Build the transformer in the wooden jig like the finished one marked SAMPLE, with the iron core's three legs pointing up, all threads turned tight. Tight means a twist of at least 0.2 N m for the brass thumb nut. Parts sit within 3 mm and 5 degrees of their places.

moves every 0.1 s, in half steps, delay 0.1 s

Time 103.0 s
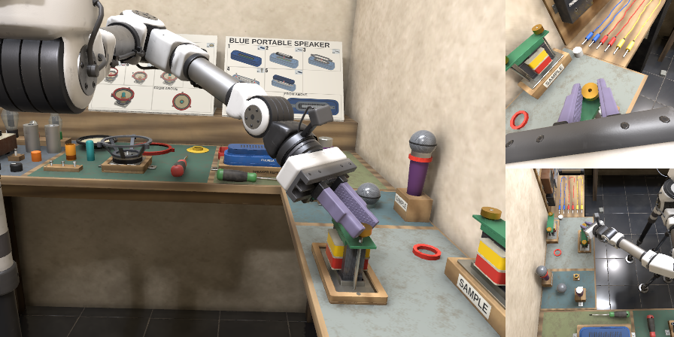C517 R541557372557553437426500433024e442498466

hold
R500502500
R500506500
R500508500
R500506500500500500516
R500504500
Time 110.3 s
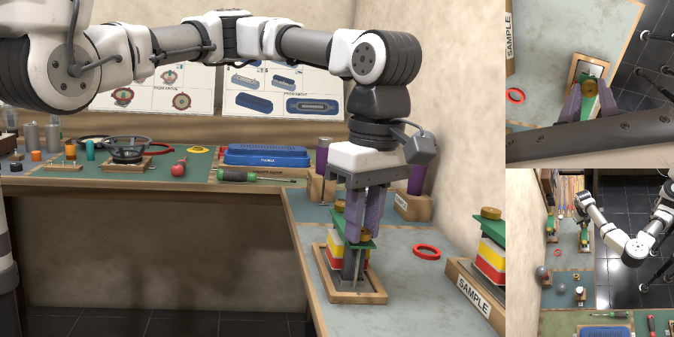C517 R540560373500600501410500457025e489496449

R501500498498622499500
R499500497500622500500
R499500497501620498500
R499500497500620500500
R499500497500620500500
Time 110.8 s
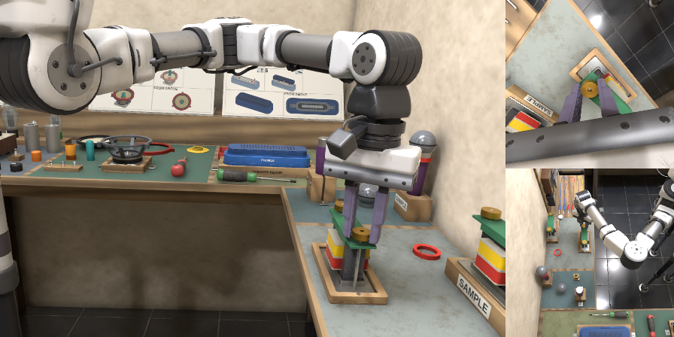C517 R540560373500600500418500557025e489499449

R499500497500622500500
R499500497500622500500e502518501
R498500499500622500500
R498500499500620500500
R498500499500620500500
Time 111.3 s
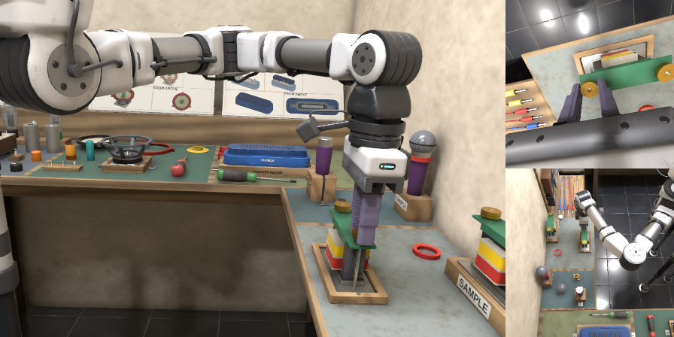C517 R540560373500600500508500600025e489503449

R498500499500614500510
R498500499500574500509
R500500500500532500500
hold
R500500500
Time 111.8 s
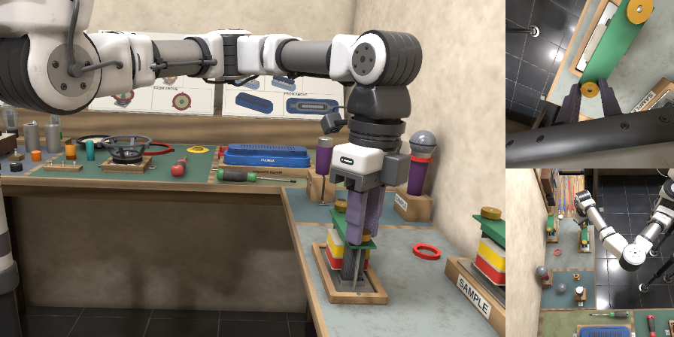C517 R540560373500600500574500567035e489504450

hold
hold
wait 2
R500500500500452500500
R500500500500406500500
R500500500500382500500e500496500
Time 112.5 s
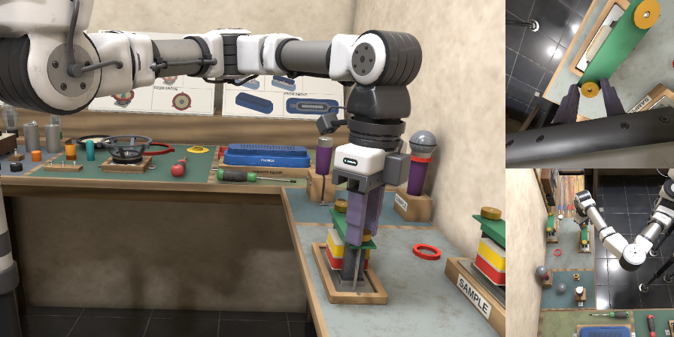C517 R540560373500600500559500581034e489504450

R500500500500380500500
R500500500500380500500
R500500500500380500500
R500500500499380502500
R500500500497378501500
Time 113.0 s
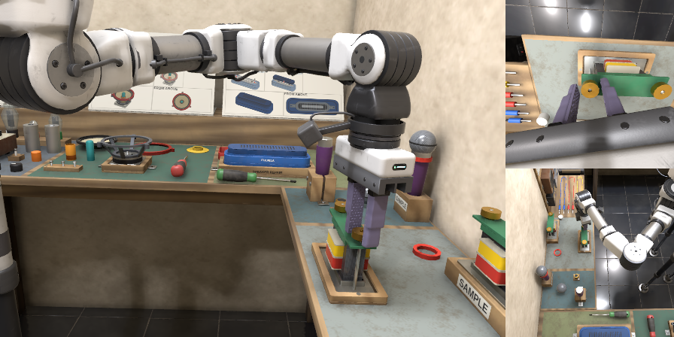C517 R540560373500600501461500592034e489501449

R500500500498378499500
R500500500500380500500
R500500500500380500500
R500500500500380500500
R500500500500380500500
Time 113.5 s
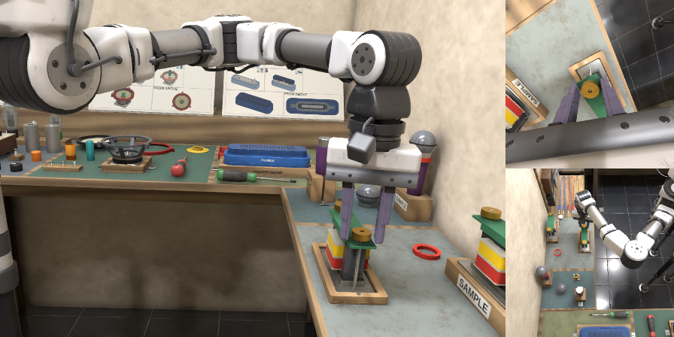C517 R540561373500600500401500512034e489498449

R500500500499380502500
R500500500497378501500e499492497
R500500500498378499500
R500500500500380500500
R500500500500380500500
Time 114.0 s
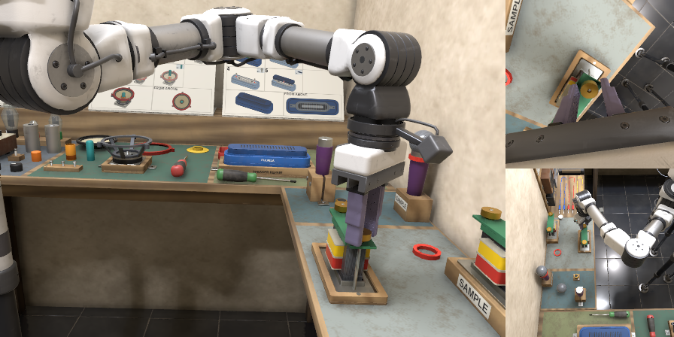C517 R540561373500600500441500420034e489494449

R500500500500380500500
R500500500500380500500
R500498500500380500500
R500500500500378500500
R500500500500378500500
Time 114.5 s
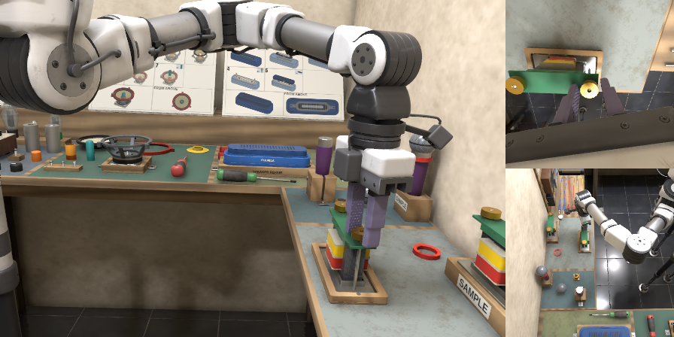C517 R540560373500600500540500408034e488489448

R500500500497380501500
R500500500498380499500e495480497
R500500500500380500500
R500500500499380502500
R502498501499388502500
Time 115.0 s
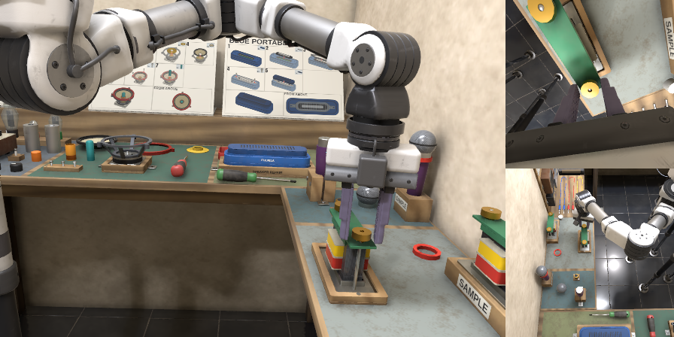C517 R540561373500600500599500488034e488483446

R499500502500426500500
R500500500500468500500
R500500500
R500500500500500500467
hold
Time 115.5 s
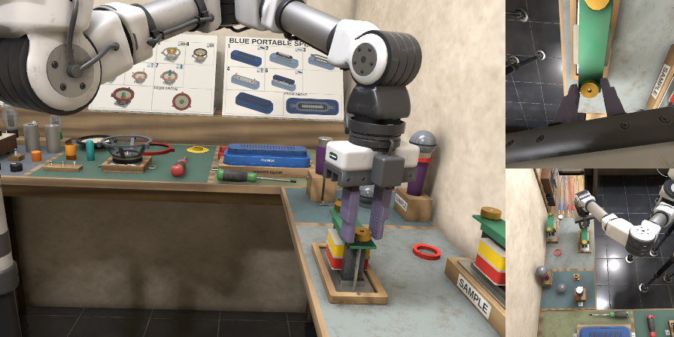C517 R540561373500600500595500532034e487479445

R500500500
hold
hold
hold
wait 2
R500500500500546500500
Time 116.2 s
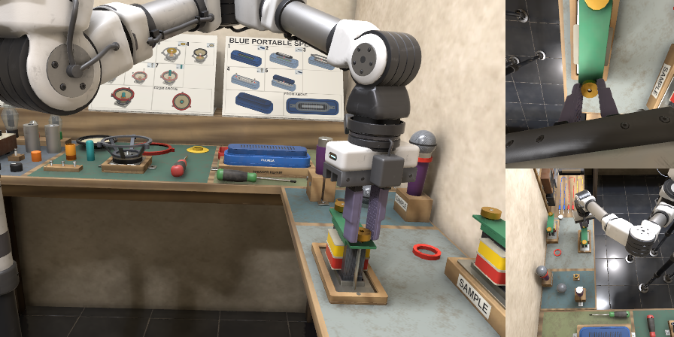C517 R540561373500600500595500532023e487479445

R500500500500594500500
R500500500500620500500e503534511
R500500500501620498500
R500500500501620498500
R500500500501620498500
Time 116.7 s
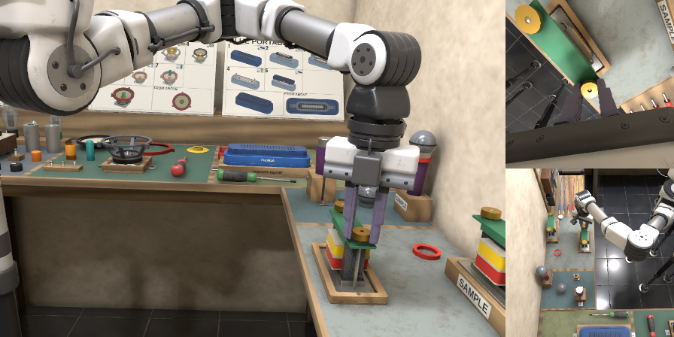C517 R540561373500600500588500452023e488484446

R500500500500620500500
R500500500500620500500
R500500500501622498500
R500500500501622498500e500526507
R500500500500620500500
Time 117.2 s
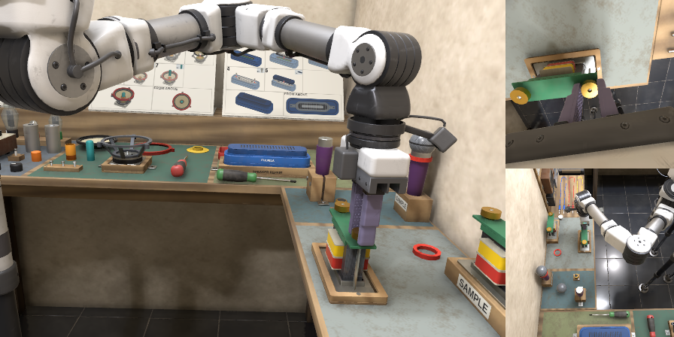C517 R540561373500600500502500400023e488490448

R500500500500620500500
R500500500501620498500
R501500498501620498500
R501500498500620500500
R500500500500622500500
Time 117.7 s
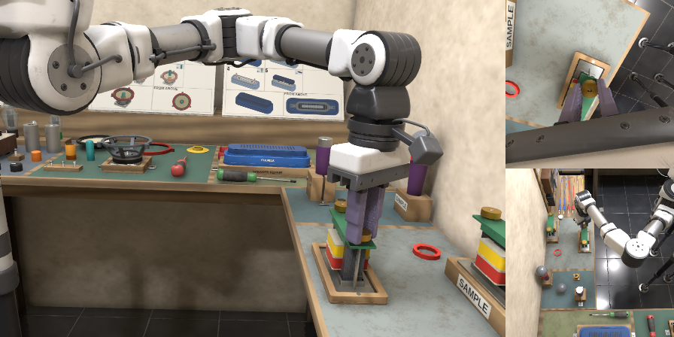C517 R540561373500600500415500448023e489495449

R500500500501622498500
R500500500501622498500
R501500498501620498500e501518503
R501500498500620500500
R501500498500620500500
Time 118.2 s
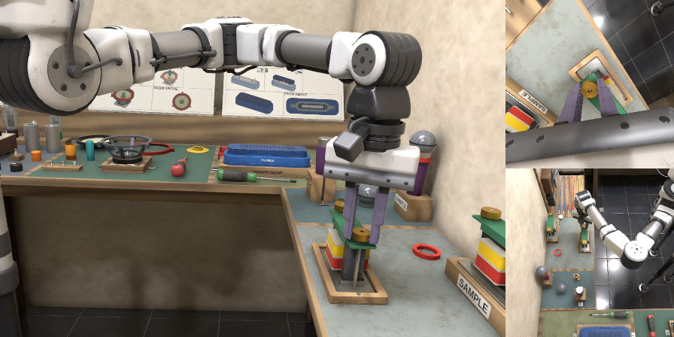C517 R540561373500600500412500548023e489499449

R500500500501622498500
R500500500501622498500
R500500500500620500500
R501500498500620500500
R501500498500620500500
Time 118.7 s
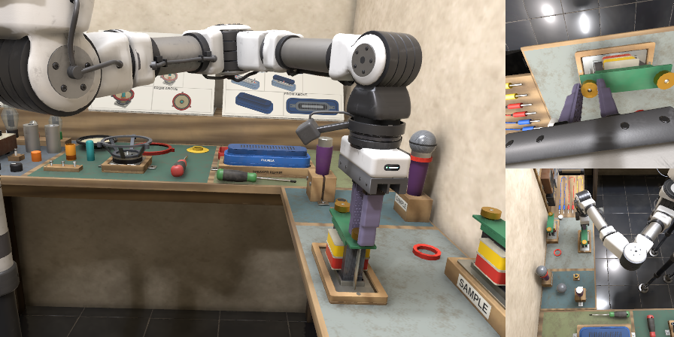C517 R540561373500600500497500600023e489502449

R501500498500622500500
R500500500500614500510e498514503
R500500500500574500500
R500500500500530500500
hold
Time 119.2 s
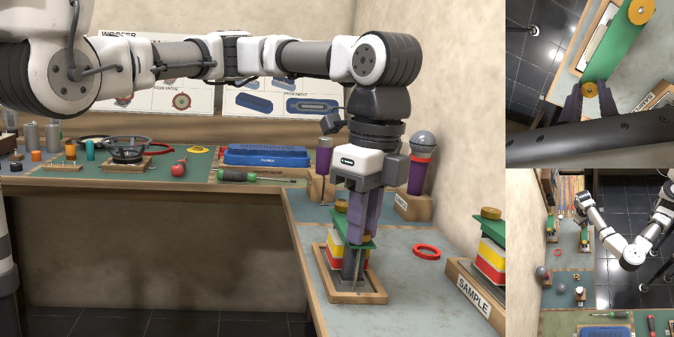C517 R540561373500600500573500568023e489504449

hold
hold
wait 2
R500500500500454500500
R500500500500408500500
R500500500500382500500
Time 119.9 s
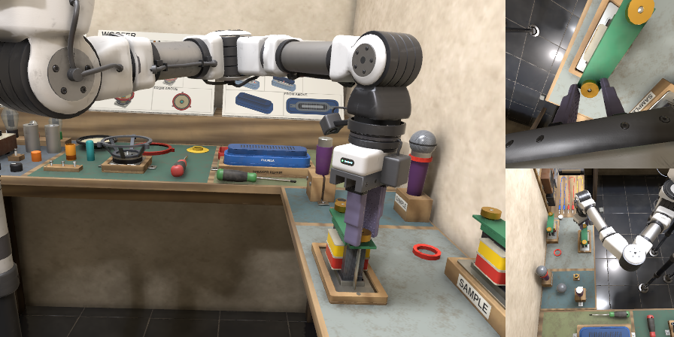C517 R540561373500600500567500574033e489504449

R500500500500380500500
R500500500500380500500
R500500500498380499500
R500500500498378499500
R500498500500378500500
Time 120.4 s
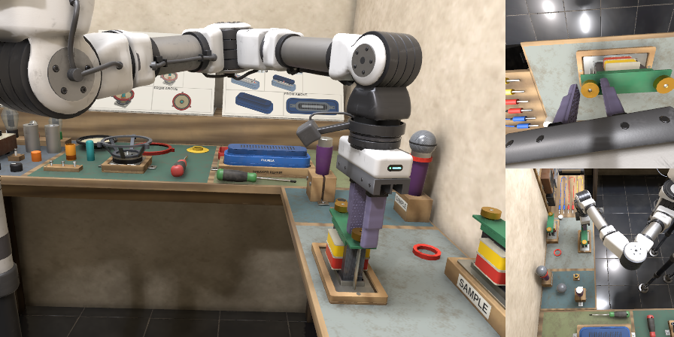C517 R540561373500600500470500596033e489500449

R500498500499380502500
R500500500499380502500e497490501
R500500500500380500500
R500500500500380500500
R500500500500380500500
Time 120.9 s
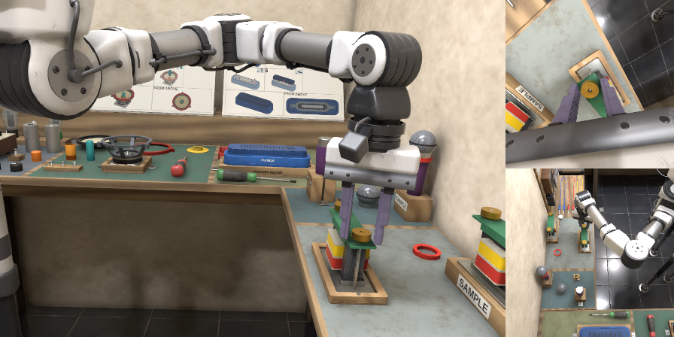C517 R540561373500600500402500522033e489497449

R500500500498378499500
R500500500500378500500
R500500500500380500500
R500500500500380500500e498486499
R500500500498380499500
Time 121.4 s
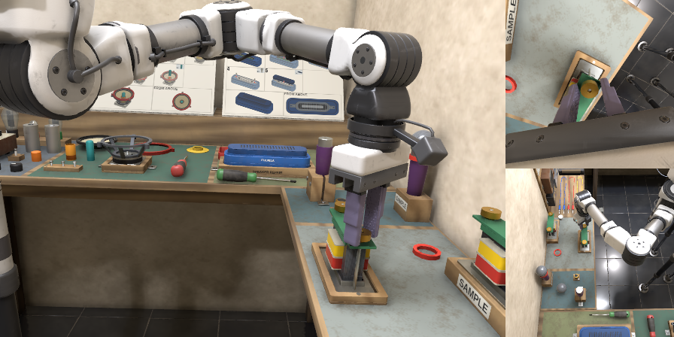C517 R540561373500600501432500426033e488491448

R500500500498380499500
R500500500499380502500
R500500500499380502500
R500500500500378500500
R500498500500378500500
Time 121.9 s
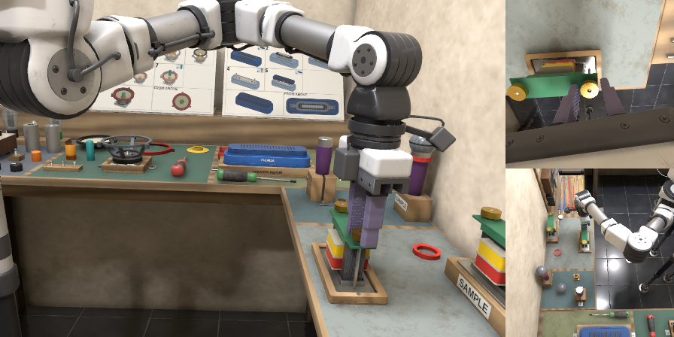C517 R540561373500600500530500404033e488487447

R500500500500380500500
R500500500500380500500e498500503
R500500500500380500500e501514505
R500500500500380500500
R500500500500386500500
